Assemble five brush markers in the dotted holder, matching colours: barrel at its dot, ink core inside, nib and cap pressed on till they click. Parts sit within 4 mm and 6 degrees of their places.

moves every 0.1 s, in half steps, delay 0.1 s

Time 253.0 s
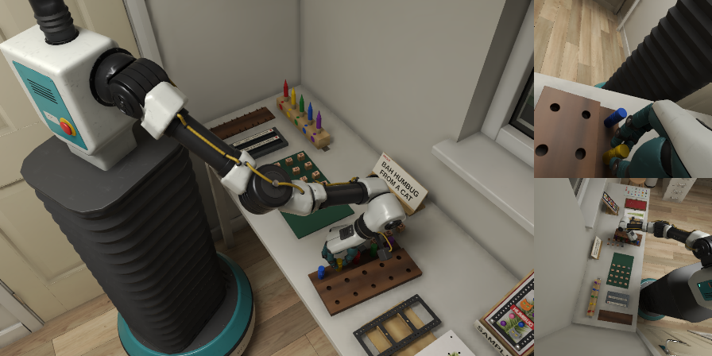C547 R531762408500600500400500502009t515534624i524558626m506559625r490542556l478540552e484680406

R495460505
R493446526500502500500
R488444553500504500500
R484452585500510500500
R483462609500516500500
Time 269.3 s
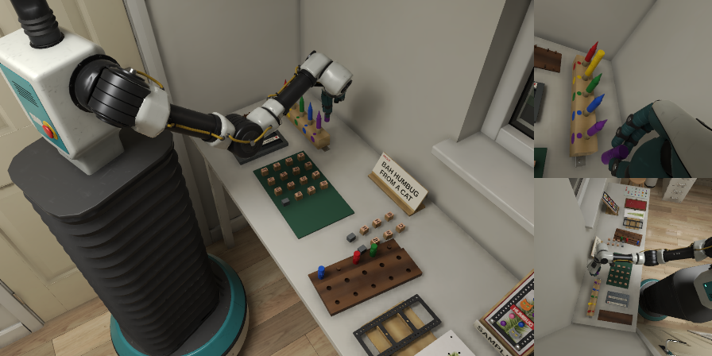C547 R532725531500600499504501600009t516533624i524559625m506557626r490543556l478542551e467684465

R479498549
R488506523
R493504507500500500500
hold
hold
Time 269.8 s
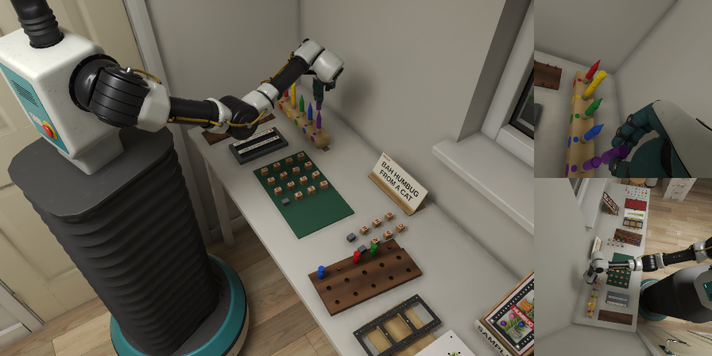C547 R528725540500600500502500600009t516533624i524559625m506557626r490543556l478542551e466681470

hold
hold
hold
R498496498
R500496498
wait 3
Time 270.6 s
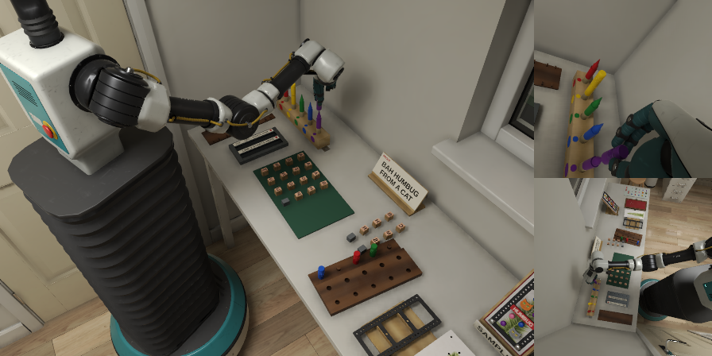C547 R528725540500600500502500600009t516533624i524559625m506557626r490543556l478542551e466681470

R496500503
R496504503498500500500
R496510503
R496512501
R496516501
R496518501
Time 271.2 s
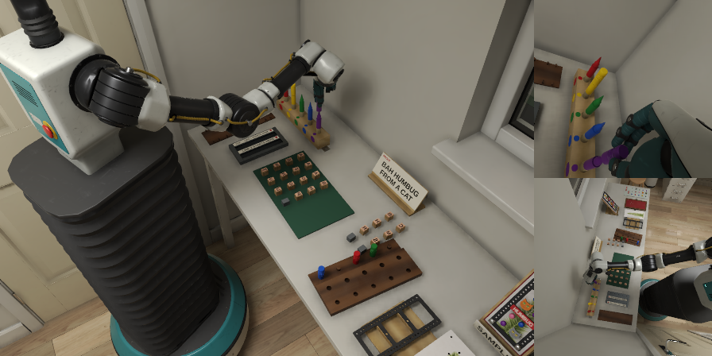C547 R528728540499600499502501600009t516533624i524559625m506557626r490543556l478542551e466680471

R496522499
R498524498
R498524498
R498520500
R496510501
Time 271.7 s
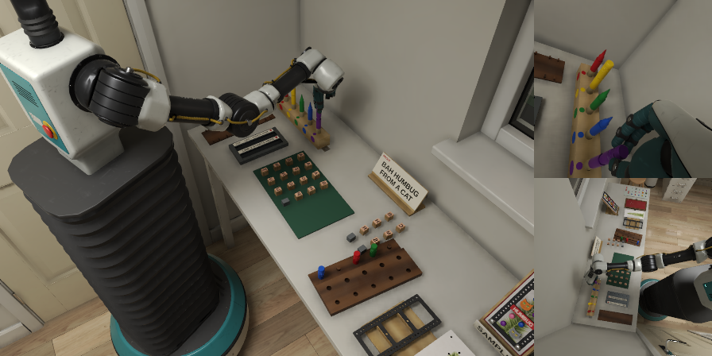C547 R528735540499600499502501600009t516533624i524559625m506557626r490543556l478542551e466680471

hold
hold
hold
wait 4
Rt500505499i500498500m500497499
R498494498t499500500i500499500m500499500
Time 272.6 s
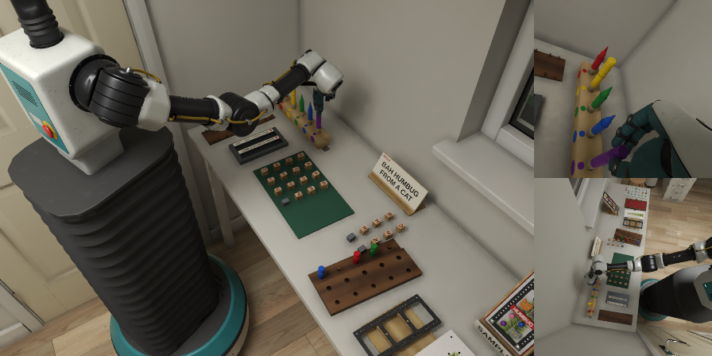C547 R528736540499600499502501600010t515533625i524559625m506557626r490543556l478542551e466680472

Rt500498500i500502500m500502500
R498490498t500496500i500504500m500504500
R496478499t500491499i500512500m500513499r500499502l500499501
R496464493t500490499m500514499r501497503l501497503
R494458471500498500500t500494500m500509500r500498506l501498505
